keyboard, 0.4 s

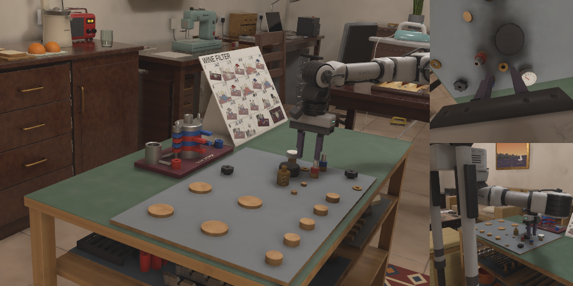R 282 444 1320, 0 100 0, -86 0 51, 38. Base. Camera 497, 2 31 95, 100 -6 0

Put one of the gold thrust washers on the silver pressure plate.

> a1 f8 w1
